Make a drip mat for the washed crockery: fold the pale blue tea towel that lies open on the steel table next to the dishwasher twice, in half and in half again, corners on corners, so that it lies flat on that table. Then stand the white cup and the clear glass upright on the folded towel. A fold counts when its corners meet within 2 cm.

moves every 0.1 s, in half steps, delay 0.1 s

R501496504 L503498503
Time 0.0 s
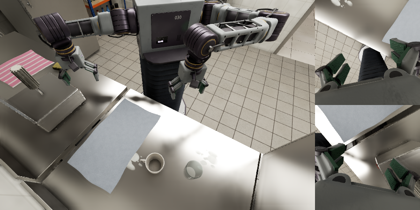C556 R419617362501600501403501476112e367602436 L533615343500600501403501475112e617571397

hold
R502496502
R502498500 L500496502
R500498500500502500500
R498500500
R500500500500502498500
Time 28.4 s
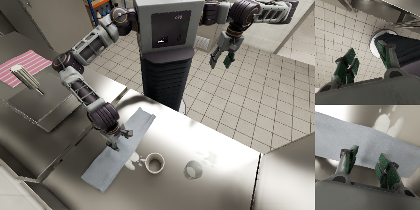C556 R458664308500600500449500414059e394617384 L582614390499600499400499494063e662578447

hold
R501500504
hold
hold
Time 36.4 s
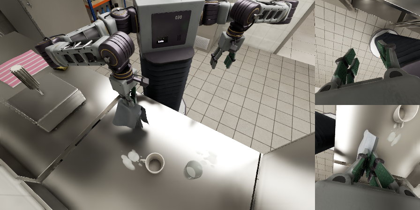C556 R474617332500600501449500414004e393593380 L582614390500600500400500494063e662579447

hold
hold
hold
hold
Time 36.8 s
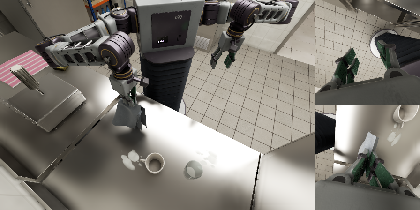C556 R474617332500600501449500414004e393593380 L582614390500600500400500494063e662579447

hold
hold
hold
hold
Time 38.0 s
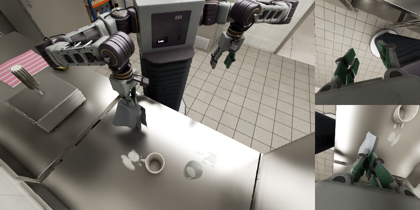C556 R474617332500600501449500414004e393593380 L582614390500600500400500494063e662579447

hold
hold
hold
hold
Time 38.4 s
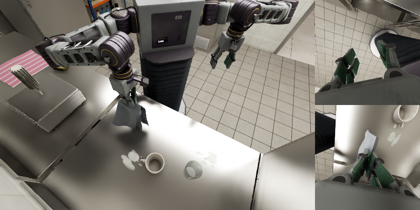C556 R474617332500600501449500414004e393593380 L582614390500600500400500494063e662579447

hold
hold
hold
R502494502504500507500
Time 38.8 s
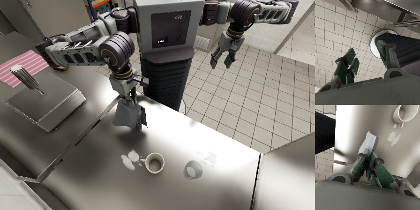C556 R474617332500600501449500414004e393593380 L582614390500600500400500494063e662579447

R502490502507500513500e525486476
R504488501508500517500e529474473 Le500500498
R504486501508500519500e528462477
R502488502508500519500e527448482
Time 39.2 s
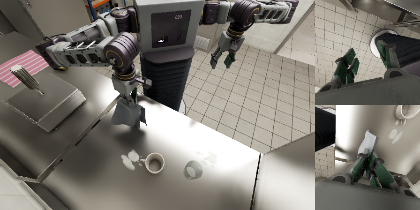C556 R475616332492600505449500414004e397590376 L582614390500600500400500494063e662578447

R502484502510500518500e527432486
R505486503510500518500e532428487
R504486501511500520500e536430488
R502488502511500520500e541430491
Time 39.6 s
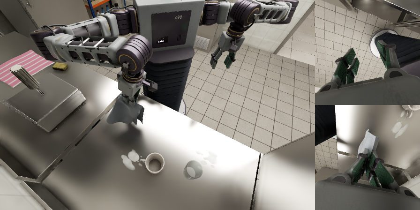C556 R476614332478597513449500414004e402577373 L582614390500600500400500494063e662578448

R504488501511500522500e548424493
R504488501514500526500e562420492
R504486501514500527500e574416493
R504488501517498529500e585416497
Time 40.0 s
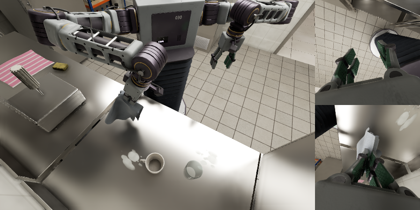C556 R476612331462590522449499414004e412561372 L582614390500600500400500494063e662578447

R504488501517498529500e593424502
R502490502514500526500e585442503
R500492502508500519500e564462504
Re535482500
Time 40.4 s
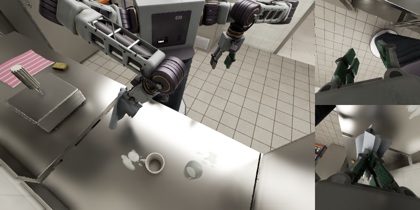C556 R477610331445577532450499414004e430544373 L582615390500600500400500494063e662579447

R498496502500500502500
hold
hold
hold
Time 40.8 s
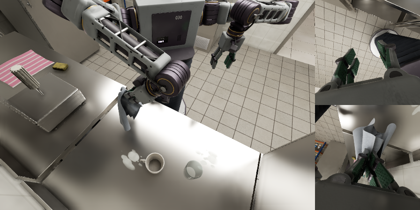C556 R477609331442574533450498414004e434542373 L582614390500600500400500494063e662578448

hold
R498498502
hold
hold
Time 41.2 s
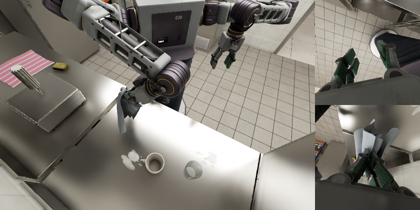C556 R477609331442574533450498413004e434542373 L582615390500600500400500494063e662578448

R498500502497500495500
R497502503493500485500
R495504503486500476500
R493506504483502469500
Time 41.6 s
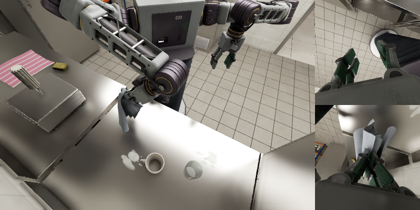C556 R477610331445578531450499413004e431542374 L583615390500600500400500494063e662578448

R491508506482502465500e432506528
R493508506482500465500
R495510503480500466500
R495512503480500466500
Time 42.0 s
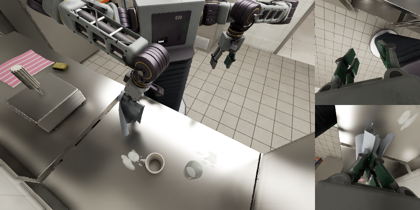C556 R476612332466592519449499414004e415543380 L582614390500600500400500494063e662579448

R493514504480500466500
R493514506482500467500
R495512505486500473500
R497508503489500480500e456544516
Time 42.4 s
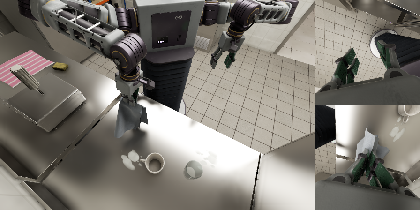C556 R475616332491599505449500414004e399551388 L582614390500600500400500494063e662579448

R498502502493500489500e476532503
hold
hold
hold
